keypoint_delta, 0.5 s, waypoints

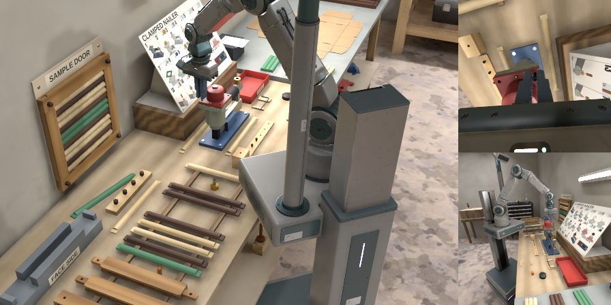R -98 975 1650, 0 100 0, -84 0 55, 7. Base. Camera 1179, 0 59 81, 100 1 0

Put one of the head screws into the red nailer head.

R500511500494499504506499496 B500500500
